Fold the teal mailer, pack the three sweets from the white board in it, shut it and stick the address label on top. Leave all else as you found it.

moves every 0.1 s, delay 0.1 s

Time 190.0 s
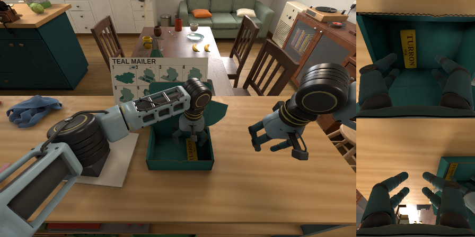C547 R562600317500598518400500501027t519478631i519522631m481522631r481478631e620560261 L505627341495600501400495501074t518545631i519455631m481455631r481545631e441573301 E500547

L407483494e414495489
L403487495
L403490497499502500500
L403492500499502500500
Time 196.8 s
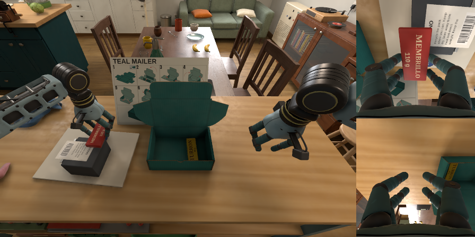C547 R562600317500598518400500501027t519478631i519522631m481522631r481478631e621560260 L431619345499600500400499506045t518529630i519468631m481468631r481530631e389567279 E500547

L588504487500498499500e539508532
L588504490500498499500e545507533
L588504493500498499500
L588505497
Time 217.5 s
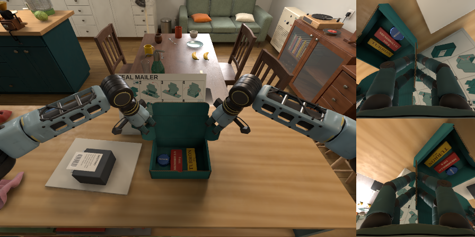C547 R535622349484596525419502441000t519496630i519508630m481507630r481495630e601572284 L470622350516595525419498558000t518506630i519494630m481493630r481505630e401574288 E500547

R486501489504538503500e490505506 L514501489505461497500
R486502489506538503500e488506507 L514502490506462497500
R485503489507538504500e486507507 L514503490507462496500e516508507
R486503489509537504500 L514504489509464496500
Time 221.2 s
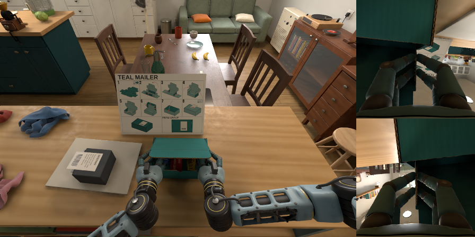C547 R528641329504536593401491508000t519496630i519507630m481507630r481495630e597594275 L476641330500536593400508496000t518508630i519492630m481492631r481508631e417620230 E500547

L493480470501501502500t500524500i500477500m500477500r500524499
L483479466499504500500t500538498i500468500m500468500r500535499
L468485470494510498500t500540499i500462501m500462501r500539500
L455491485488517496500t500526500i500470500m500470500r500529500
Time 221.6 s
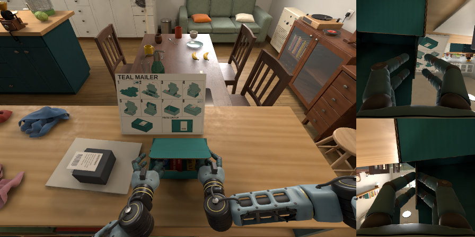C547 R527641329504536593401492507000t519496630i519507630m481507630r481495630e597594275 L474636322501535594400505499041t518531631i519474631m481474631r481528631e413617224 E500547

L451495504483524494500t500511501
L457493523480528492500r500507500
L468488539478530492500
L479482549478528492500
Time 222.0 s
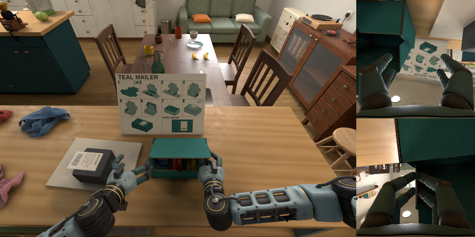C547 R528641329504536593401492507000t519496630i519507630m481507630r481495630e597594275 L460634322527550582404513523095t518556631i519445631m481445631r481556631e383594234 E500547

L489478556479526492500
Rt499527481i500459462r500540462 L500477558480525492500
L515480555482524491500
L531486548483525491500
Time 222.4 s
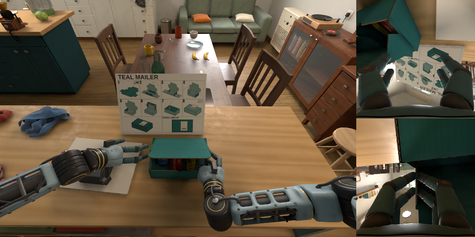C547 R528641329504536593401492507000t519496630i519507630m481507630r481495630e597594275 L458631338550564558414528544096t518556631i519444631m481444631r481556631e380582253 E500547

L544494539484524491500
L551502531485523492500
L555509525486521493500
L555514521487520494500
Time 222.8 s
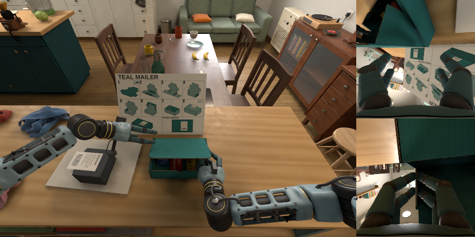C547 R528641329504536593401492508000t518495630i519507630m481507630r481495630e597594274 L468630349566567535428542555096t518556631i519444631m481444631r481556631e389588266 E500547

L555518518487519494500
L554523515488517495500
L552526512490514496500
Rt500516491i500473482m500474483r500526482 L545526508493510498500
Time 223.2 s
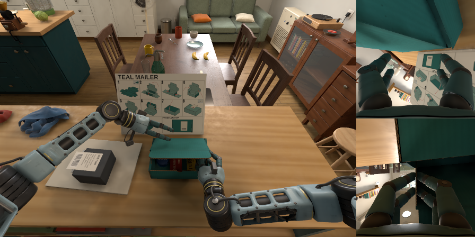C547 R528641328504536593401492508000t518495630i519507630m481507630r481495630e597594274 L487636355576565507446557562096t518556631i519444631m481444631r481556631e413594284 E500547

R501500499500499499500t500502499i500497499m500497499r500503499 L532520504
Rt500498500i500502500m500502500r500498500 L519513502
R501499500500498498500t500497500i500504500m500503500r500496500
R500498498500498497500t500492500i500508500m500507500r500491500
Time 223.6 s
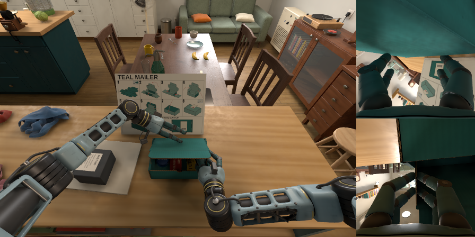C547 R528641328504537593400493507000t518493631i519509631m481509631r481494631e597594274 L497642356577564498451560563096t518556631i519444631m481444631r481556631e422594288 E500547

R500495494t500491500i500509500m500508500r500490500
R500488484500499498500t500491500i500505500m500505500r500493500 L500500499500500500500
R500478471t500496500
R500475467t500499500
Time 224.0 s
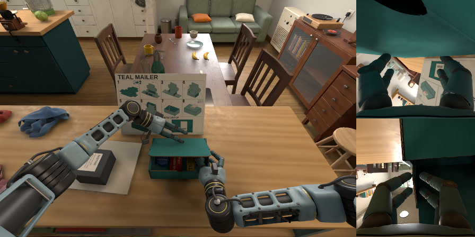C547 R528639326503537593400496505018t518483631i519517631m481516631r481484631e599593273 L498642357577564499451560563097t518556631i519443631m481444631r481556631e424594288 E500547

R500480474t500502500 Li500501500
hold
hold
hold
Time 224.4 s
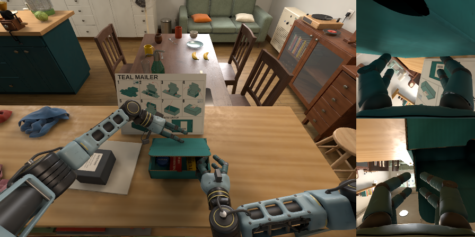C547 R528633319503537593400496505017t518484631i519517631m481516631r481484631e600594272 L498642357577564498451560563096t518556631i519444631m481444631r481556631e424594289 E500547

hold
R491494486498495493500t500504500i500497500m500496500r500504500
R482490475496490485500e491500510 Li500501501
R474488469493482476500t500504500i500496500m500496500r500504500e485498515
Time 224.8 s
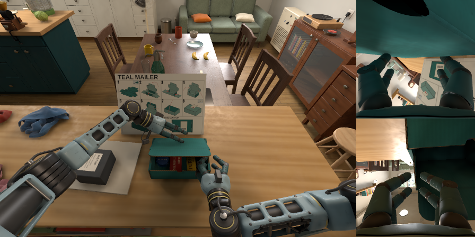C547 R527633318503537593400497504015t518485631i519516631m481516631r481484631e600594272 L498642357577564498451560563097t518556631i519443631m481444631r481556631e424594289 E500547

R470489472491478469500t500504500i500496500m500496500r500504500e480495522
R468492476489474464500t500504500m500496500r500504500
R466492480489472462500t500504500i500496500m500496500r500504500 Li500501500
R467490482489472461500t500504500m500496500r500504500
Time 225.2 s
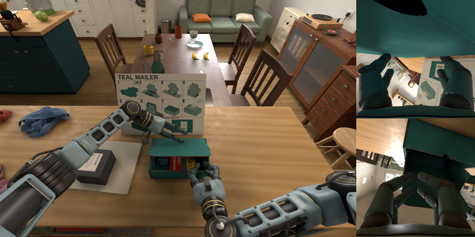C547 R518630309495547588407529479005t518491631i519511631m481510631r481490631e592593280 L498643357577564498451561563096t518556631i519444631m481444631r481556631e424594289 E500547

R468487484489472461500t500504500i500496500m500496500r500504500 Li500502500
R471483487488472461500i500496500m500496500r500504500
R474480490488472461500m500496500
R479475496488472461500i500496500m500497500r500503500e469471528
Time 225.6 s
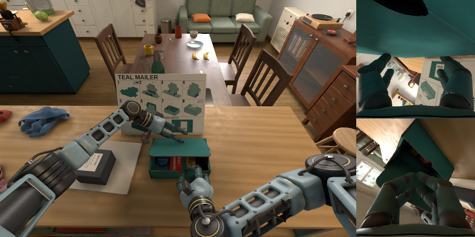C547 R508626304492561579436558449000t518494631i519508631m481507631r481493631e582589289 L498643357577564498451560563096t518556631i519444631m481444631r481556631e424594289 E500547

R484471502488472462500t500508496i500489495m500488494r500512494
R487469511489474464500t500504498i500495498m500494497r500506497
R489469517490476468500e481459520
R493477516493483477500r500505498e488465515
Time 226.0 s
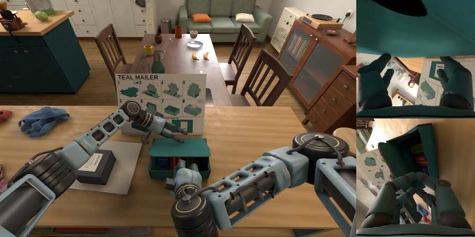C547 R503618305497572569480567429000t518495631i519507631m481506631r481494631e574578296 L498643357577564498451560563096t518556631i519444631m481444631r481556631e424595289 E500547

R496486510e495477509
Re498490503
R500497500t500503499i500496498m500495498r500505498
hold
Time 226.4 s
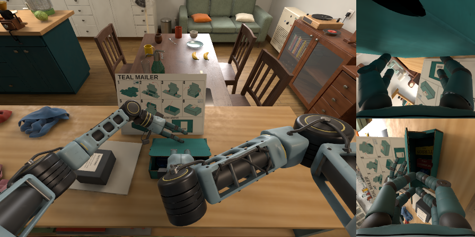C547 R501614309501576565499565424000t518495631i519508631m481506631r481494631e572572298 L498643357577564498451560563096t518556631i519444631m481444631r481556631e424594288 E500547

hold
R500501509498500500500
R500504516496500500500m500496498
R500513512500500500500i500496498 Li500502501
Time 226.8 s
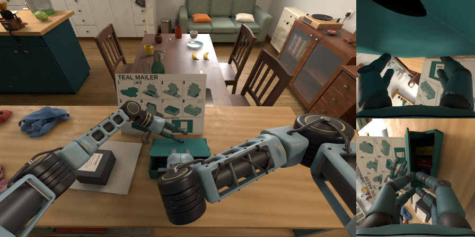C547 R501614310501576564499564424000t518495631i519508631m481506631r481494631e573572298 L498643357577564498451560563096t518556631i519444631m481444631r481556631e424595289 E500547

R500522500507500500500t500502499r500504498
R501532492512500500500i500496498
R500538491514500500500
R500541497512500500500t500506497i500488494m500488494r500512494
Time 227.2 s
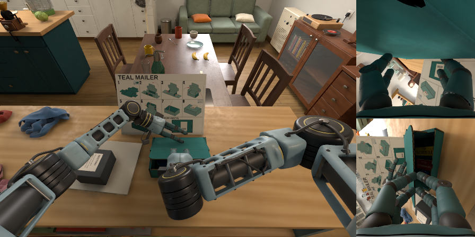C547 R501619312502574568499568426000t518496630i519509631m481506631r481494631e572574298 L498643357577564499451560563094t518556631i519446632m481444631r481556631e424595289 E500547

R500542503510499501500t500517490i500470481m500471480r500529481 Li500499499
R500541512507499501500t500526480i500458464m500459463r500540464 Lt501495501i500498499
R500538520505499500500t500525481i500457462m500460463r500539464 Lt502492502
R500534528504500500500t500523483i500457464m500460464r500537467 Lt502489503
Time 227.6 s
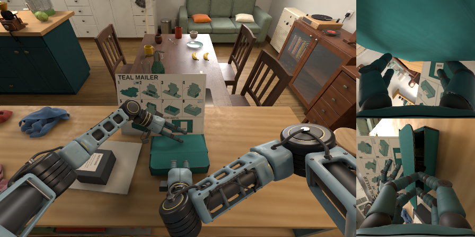C547 R501632311501565576499576435000t519500627i519509631m481505630r481498628e570580297 L497642358577564499451559565103t517565629i519445631m481444631r481556631e424594290 E500547

R501529532504500500500t500520487i500461470m500463470r500534473 Lt502487504
R501520528509500500500t500519488i500463472m500464472r500532476 Lt501489503i500508501m500507501r500494501
R502512522514500500500i500462472m500463471r500533475 Lt500488503i500518503m500515502r500486502
R501508513516500500500t500521486i500461470m500461468r500533474 L501501494502501500500t500485503i500525503m500520502r500481502
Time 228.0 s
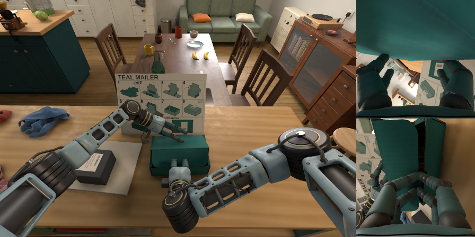C547 R501640319501562579500579438000t519500628i519508631m481507631r481499628e570581296 L498642357577564498452560564102t518559631i519440630m481445631r481555632e424594289 E500547

R501506507515500500500t500522485i500461469m500459466r500533473 L500501493504503500500t500488502i500520503m500513501r500487501
R500506501511500501500i500460468m500458465r500532473 L499503492507505500500t500492501i500514501m500504500r500496500
R500507497t500523484i500459467m500457463r500532472 L498504491509506501500t500496500i500510500m500497499r500503499
R500507496t500518488i500465474m500462471r500526479 L498505491509507501500t500498499i500507500m500494499r500506499
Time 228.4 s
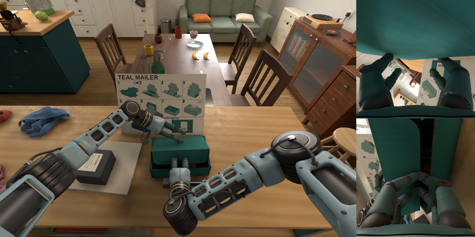C547 R501643322501549587500587451000t519500628i519508631m481509632r481501627e567585295 L497642356578563499454558567086t518551632i519448632m481461633r481540633e423595288 E500547

R501506496t500512493i500473483m500470480r500519487 L498505491509508501500t500498499i500507500
R501505496501501500500t500506496i500482489m500479487r500510493 L498505491509508501500r500504499
R501505496t500500499i500491496m500488494r500500499 L497505492509508501500t500505500i500499501m500491500r500508499
R501504496t500511493i500476485m500472482r500515489 L497505492509507501500t500508500i500495500m500488499r500511499
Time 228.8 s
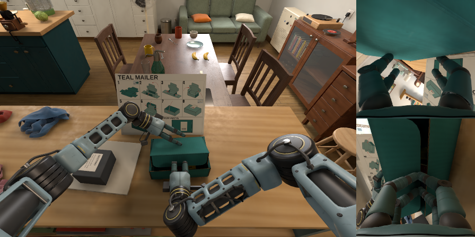C547 R501645321501548588500588452000t518499628i519508631m481510633r481501627e566586294 L497642355578563499458553573084t518548631i519448631m481456632r481545632e422596287 E500547

R500504496t500522484i500462469m500458465r500528475 L498505493508507501500i500495500
Rt500526481i500458463m500454458r500533470
Rm500455459r500532471
Rt500525483m500455460 Li500500501
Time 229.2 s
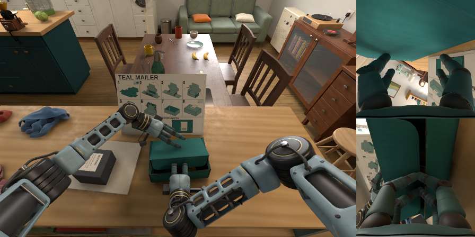C547 R501647320501547588500588453000t518499627i519508630m481509631r481502625e565587294 L497643354578563499462548579097t518556632i519442630m481445631r481555632e421596286 E500547

Rt500495504i500498501m500500499r500493506 L500505495503502501500i500501501
Rt500496504m500500499
Ri500496500m500499499r500495505 L500505495i500502501
Rt500507496i500481490m500480490r500509495
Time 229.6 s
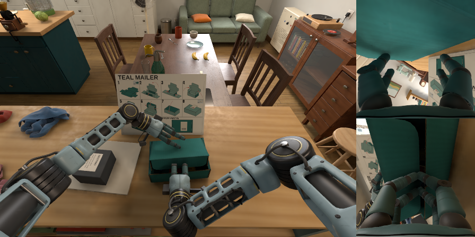C547 R501646320501547588499588453000t518497629i519509632m481510632r481500627e565587294 L496643354578563498463548579098t518556632i519442631m481444631r481556631e421596286 E500547

Rt500520487i500465475m500464476r500527480 Li500502501
Rt500528478i500456460m500455460r500537465
Rt500527480i500457461 Li500503501
Rr500535467
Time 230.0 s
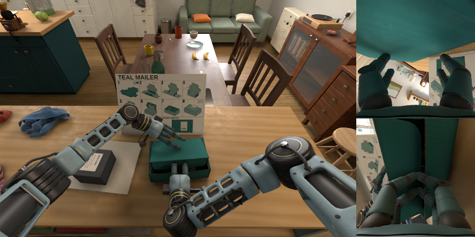C547 R501647320501547588500588453000t518498628i519507631m481508631r481499628e565587294 L496644353577563499463547580098t518556632i519442631m481444631r481556631e420597286 E500547

Rr500535469
Li500504500
R501500500t500523484i500460465m500458464r500532472 L499502497502501501500
R501499498t500517488i500466474m500464473r500525480 L498503496504502501500
R502497494t500511493i500474482m500472482r500518487 L497503494506503501500i500505501e492500497
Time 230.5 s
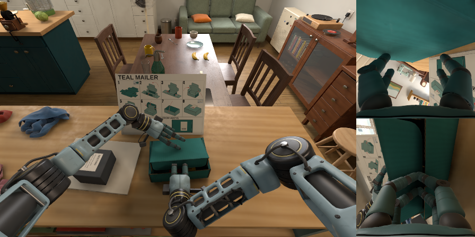C547 R501647320501547588500588453000t518498628i519507631m481508631r481500627e565587294 L496644353577563499463546580097t518556632i519443631m481444631r481556631e420597286 E500547

R502495486t500505496i500483489m500480489r500510493 L496504493507504501500i500505501
R504492476500501501500t500502498i500488492m500485492r500505496 L495503492507503501500
R506488466499503502500t500486502i500507499m500504499r500487502 L495503492507503500500
R515482467496508506500t500468503i500528502m500527501r500467504 L495503491508504500500
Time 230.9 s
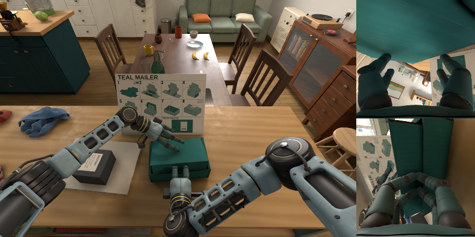C547 R502645314501548588499588452000t518494628i519507630m481508631r481496627e566588293 L495644351577564501465541584095t518556632i519445631m481444631r481556631e417597284 E500547

R527474479491517512500t500464502i500536502m500535501r500461503 L495504490510505500500
R539467493487525517500i500529502m500529501r500470502 L494505489512506501500
R547463503485530521500t500489499i500515499m500515499r500485499e551490492 L494506489513507501500
R550462507484532522500t500498500i500505499m500505499 L494506490514508501500i500501500
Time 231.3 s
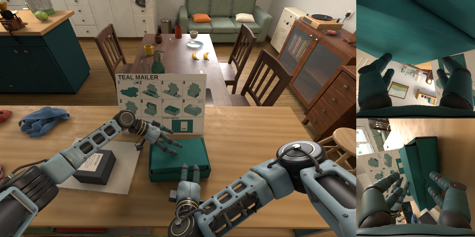C547 R512636309511559580476580445064t518459630i519539632m481539632r481461631e576588292 L493645349577564504469531590094t518556631i519446631m481444631r481556631e413598281 E500547

R551461508484532523500i500501499m500501499r500499499 L494506490514509501500
R551461508484532523500t500502501i500499500m500499500r500501501 L494506491514509501500i500499500
R551460509484532523500i500499500m500499500r500501501 L495505492512509501500
R551460509484532522500i500499500m500499500 L496504494510508501500
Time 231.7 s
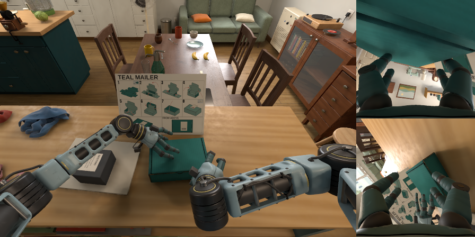C547 R526627311518573565444562446064t518460631i519540631m481540631r481460631e589585288 L492647347577564506477520595094t518556632i519446631m481444631r481556631e411599279 E500547

R552460509484532522500t500501500i500499500m500499500r500501500 L498503496507506501500
R552461509483533522500 L498500498
R552461509483533523500r500501500 L498495499
R551461509483533523500t500501500i500499500m500499500r500501500 L496487500
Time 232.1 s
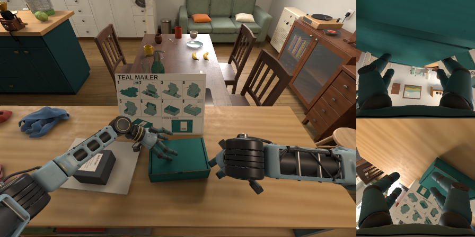C547 R543614314517589542413533464062t518461631i519539631m481539631r481461631e608576276 L491647346577564506482513597095t518556632i519444631m481444631r481556631e410600278 E500547

R551460509483532523500 L493475502i500499500
R548463508485530521500 L486463502i500499500
R541468506487525518500 L477453502
R530476504491519513500 L465449498e471478496
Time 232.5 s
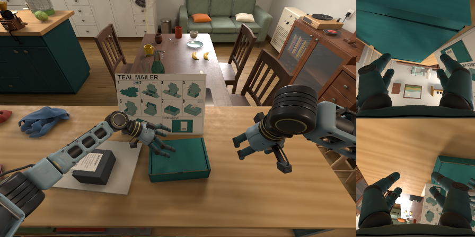C547 R558603316505597522401507491061t518462631i519539631m481539631r481461631e618568264 L487638347577564506482512598096t518556631i519444631m481444631r481556631e406596278 E500547

R517485502494511508500 L454452492
L455463489
R502497499499502501500 L467477491
R500499499 L483488494
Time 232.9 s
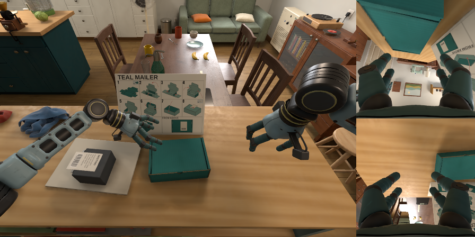C547 R562600317500599517400500500061t518462631i519539631m481539631r481461631e620566262 L476626345576564507482512598096t518556631i519444631m481444631r481556631e398591275 E500547

hold
hold
hold
hold
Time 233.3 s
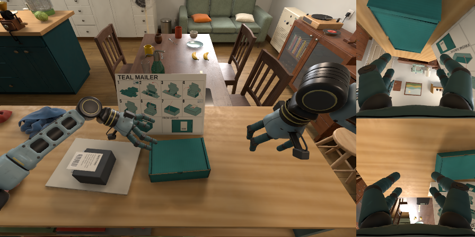C547 R562600317500599517400500501061t518462631i519539631m481539631r481461631e620566261 L473624345577564506482512598096t518556631i519444631m481444631r481556631e395590274 E500547

hold
hold
R499499498 L499500499
L499500499
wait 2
L472503493492489505500t501489500i500511500m500512500r500489500
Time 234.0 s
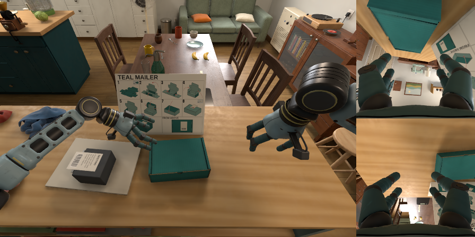C547 R562599317500599517400500501061t518462631i519539631m481539631r481461631e620566262 L473624345577564506483512598096t518556631i519444631m481444631r481556631e395590274 E500547

L444507488483478509500
L420510484475469513500t500490500i500511500m500511500r500489500
L411511481472465515500t500490500i500511500m500511500r500490500
L408511481470464516500t500489500i500511500m500512500r500489500
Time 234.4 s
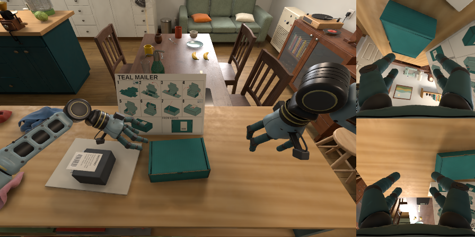C547 R562599316500599517400500501061t518462631i519539631m481539631r481461631e620566261 L461626343571570510465522591076t519546632i519453631m481454631r481546632e388586268 E500547

L408512481470463516500t500489500i500511500m500512500r500489500e475468476
L407512482470463516500t500490500i500511500m500505500r500489500
L407512482470463516500t500495500i500505500m500505500r500495500
L407511482469463516500t500499500i500501500m500501500r500499500
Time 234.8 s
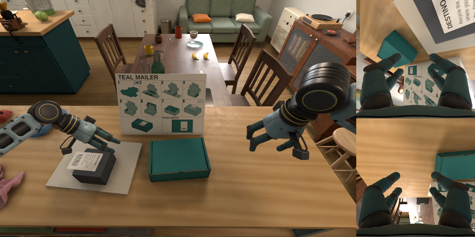C547 R562599317500599517400500501061t518462631i519539631m481539631r481461631e620566262 L432630338554584510430538561052t519533632i519465631m481466631r481534632e380576259 E500547

L410511482470465516500t500492498i500511498m500514498r500488498
L425509484477473512500t500499500i500502500m500503500r500498500
L445507488486483508500t500493499i500511498m500510498r500489498
L467504492t500503500i500497500m500496500r500503500
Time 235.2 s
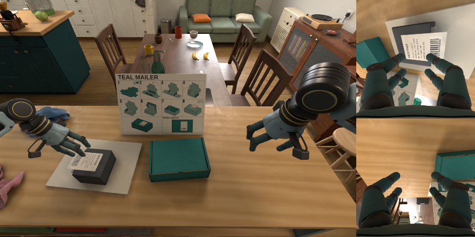C547 R562599317500599517400500501061t518462631i519539631m481539631r481461631e620566262 L402634332537593499408537515039t519528631i519472631m481473631r481527631e377572257 E500547

L484502495497497503500
Lm500495501
hold
hold
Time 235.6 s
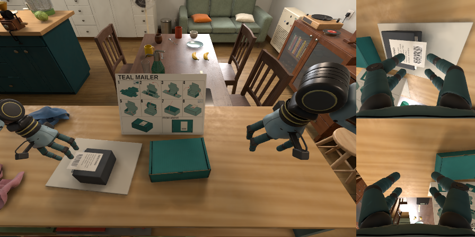C547 R562599317500599517400500501061t518462631i519539631m481539631r481461631e620566262 L396635331534594497407534510043t519530631i519471631m481471631r481529631e377572257 E500547

hold
hold
R501500499 L501499499
R502500499 L502499500
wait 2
